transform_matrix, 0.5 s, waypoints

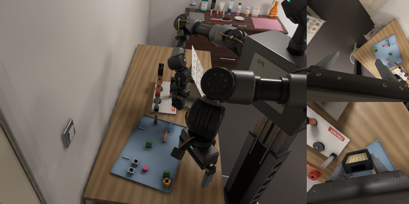R 220 -451 950, 1 0 -100, -33 94 0, 70. L 608 176 1339, 0 0 -100, 0 -100 0, 110. Base. Camera 929 482 1952, -37 -65 -66, -89 46 5
right matrix: -0.942 -0.335 0.005 0.220 -0.335 0.942 -0.002 -0.451 -0.004 -0.004 -1.000 0.950; gripper: 0.070
left matrix: 1.000 -0.001 -0.001 0.608 -0.001 -1.000 0.000 0.176 -0.001 0.000 -1.000 1.339; gripper: 0.110
base: 0.000 0.000 0.000

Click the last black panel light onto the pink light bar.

right matrix: -0.970 0.242 0.003 0.233 0.242 0.970 0.001 -0.605 -0.003 0.002 -1.000 1.002; gripper: 0.058
left matrix: 1.000 -0.001 0.000 0.608 -0.001 -1.000 0.000 0.177 0.000 0.000 -1.000 1.339
